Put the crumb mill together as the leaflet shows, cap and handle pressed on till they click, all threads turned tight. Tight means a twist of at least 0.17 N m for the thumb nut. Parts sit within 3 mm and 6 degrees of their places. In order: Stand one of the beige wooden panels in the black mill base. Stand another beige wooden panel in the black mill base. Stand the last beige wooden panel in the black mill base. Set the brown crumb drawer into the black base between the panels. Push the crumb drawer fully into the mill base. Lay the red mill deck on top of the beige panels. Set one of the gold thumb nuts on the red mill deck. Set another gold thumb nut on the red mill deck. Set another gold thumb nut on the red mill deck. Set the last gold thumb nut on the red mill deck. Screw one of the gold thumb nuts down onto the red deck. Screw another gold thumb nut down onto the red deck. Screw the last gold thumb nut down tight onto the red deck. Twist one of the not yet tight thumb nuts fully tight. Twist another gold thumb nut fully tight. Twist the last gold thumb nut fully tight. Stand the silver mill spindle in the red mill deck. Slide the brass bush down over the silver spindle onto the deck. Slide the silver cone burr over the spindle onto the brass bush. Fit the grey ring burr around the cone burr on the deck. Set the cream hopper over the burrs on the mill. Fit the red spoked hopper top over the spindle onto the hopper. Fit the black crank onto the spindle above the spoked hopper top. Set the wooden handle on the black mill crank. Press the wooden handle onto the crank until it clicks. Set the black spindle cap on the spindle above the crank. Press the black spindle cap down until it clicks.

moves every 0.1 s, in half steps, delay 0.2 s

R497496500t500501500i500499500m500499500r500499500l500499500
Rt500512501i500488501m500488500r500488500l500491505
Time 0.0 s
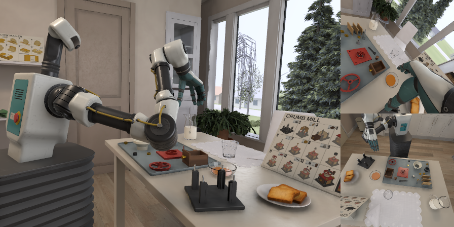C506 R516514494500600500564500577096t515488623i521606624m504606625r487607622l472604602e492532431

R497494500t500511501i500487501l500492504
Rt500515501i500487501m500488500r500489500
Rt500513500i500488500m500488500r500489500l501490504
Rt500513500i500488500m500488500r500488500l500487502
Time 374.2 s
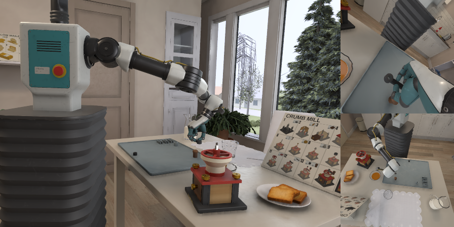C506 R531568543500600500405500468004t517531607i518556609m506545563r490543556l478542551e513490493

B518532419
B518533418
B519533416
B519532417
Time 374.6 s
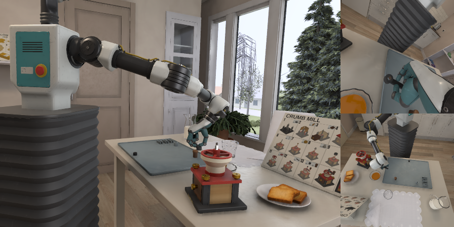C506 R529568516500600500400500491004t517531607i518556609m506545563r490543556l478542551e499490471

B518532418
B518532418
B518531421
B517530424
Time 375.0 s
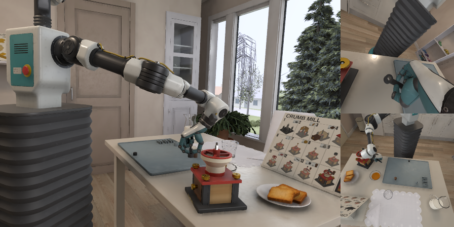C506 R519568487500600500401500516004t516531607i518556609m506545563r490543556l478542551e479490452

B516529426
B515527431
Ri503487491 B514525436
B513524440
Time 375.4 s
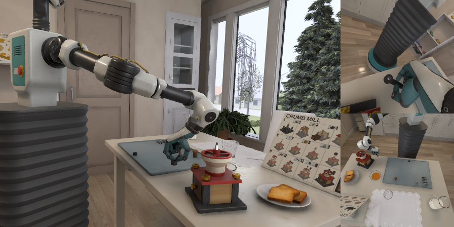C506 R503568465500600500408500539004t516531607i518556609m506545563r490543556l478542551e456490439

B512521446
B510519452
B509517459
B507514466
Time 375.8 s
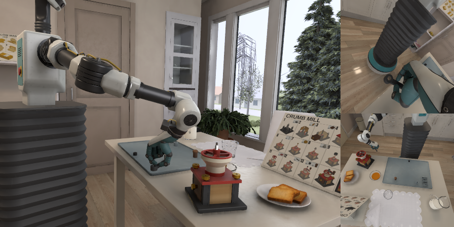C506 R488568450500600500416500555004t516531608i518556609m506545563r490543556l478542551e437490433

B505510474
B504508481
B503505488
hold
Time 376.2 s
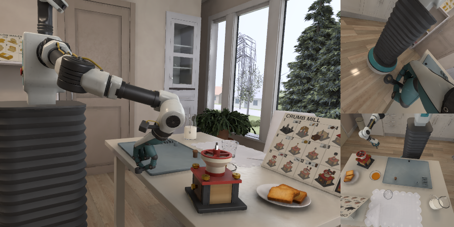C506 R478567442500600500423500564004t516531608i518556609m506545563r490543556l478542551e426490431

hold
hold
hold
hold
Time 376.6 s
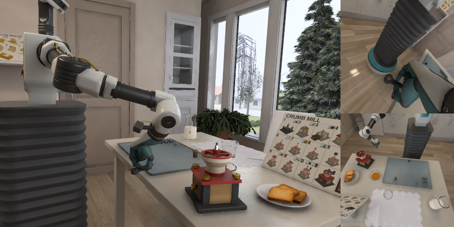C506 R476568441500600500424500565004t516531608i518556609m506545563r490543556l478542551e423490431

R495496504
R496508502e500518503
R496524502e503532502
R496538502e505544503
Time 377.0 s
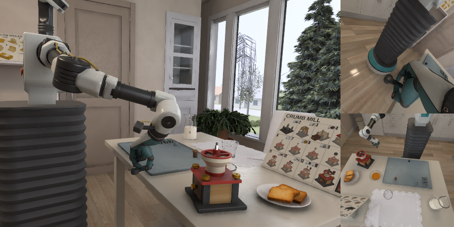C506 R476568441500600500424500565004t516531608i518556609m506545563r490543556l478542551e423490431

R499538502e505544503
R499528502e507530500
R499510502e507510497
hold
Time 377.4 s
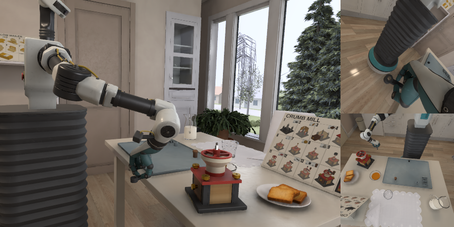C506 R476576441500600500424500565004t516531608i518556609m506545563r490543556l478542551e424497432

R496492502
hold
hold
R506490502500510500500
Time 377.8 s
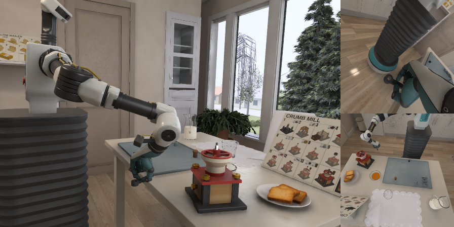C506 R476577441500600500424500565004t516531608i518556609m506545563r490543556l478542551e425496431

R517482500500520500500
R527476500500528500500
R533472499500534500500
R536470501500538500500
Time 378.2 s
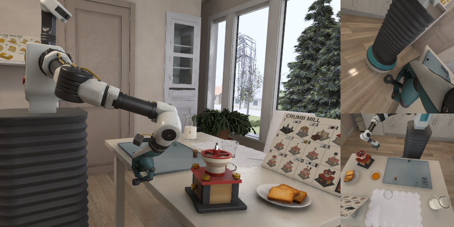C506 R478576441500600500429500570004t516531608i518556609m507545563r490543556l478542551e425497431

R536470501500538500500
R536470501500536500500
R536470498498538499500
R536470498498538499500
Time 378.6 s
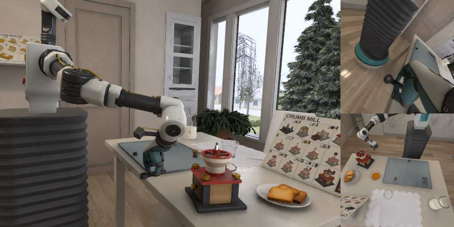C506 R485572441500600500447500585004t516531608i518556609m506545563r490543556l478542551e427498433

R537468499500538500500
R536470501500536500500
R536470501500538500500
R534470500498538499500
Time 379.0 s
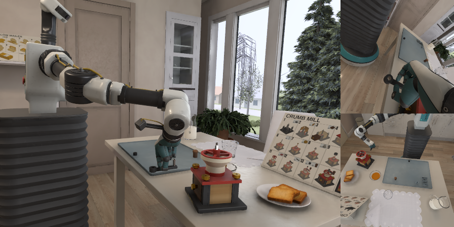C506 R494566440499600500475500597004t516531608i518556609m507545563r490543556l478542551e430498435

R534470500498538499500
R536468498500538500500
R534470500500536500500
R536470501500536500500
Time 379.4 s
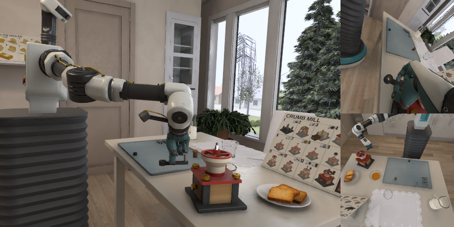C506 R503560439499600500502500600004t516531608i518556609m507545563r490543556l478542551e431497436

R536468501500538500500
R534470500500538500500
R534470500498538499500
R534470500498538499500
